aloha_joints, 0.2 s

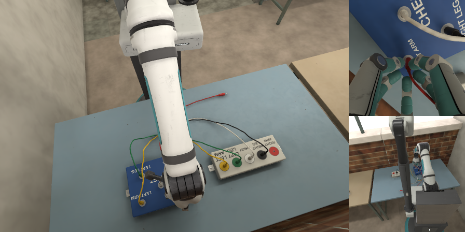R joints -7 49 81 0 50 -97, 686 79 911, 1 0 -100, -25 97 0, 22, tips 0 -20 147, 17 -5 146, 11 14 146, -11 15 146, -17 -6 146. Torso joints 718. Base. Camera 731 74 1522, -46 0 -89, 9 99 -5
[-0.124, 0.852, 1.411, 0.002, 0.867, -1.700, 0.14, 0.000, -0.020, 0.147, 0.017, -0.005, 0.146, 0.011, 0.014, 0.146, -0.011, 0.015, 0.146, -0.017, -0.006, 0.146, 0.718, 0.000, 0.000, 0.000]

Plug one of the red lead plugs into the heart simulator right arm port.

[-0.119, 0.819, 1.419, 0.002, 0.892, -1.705, 0.24, 0.000, -0.025, 0.147, 0.024, -0.008, 0.146, 0.018, 0.024, 0.147, -0.015, 0.021, 0.147, -0.024, -0.008, 0.147, 0.719, 0.000, 0.000, 0.000]
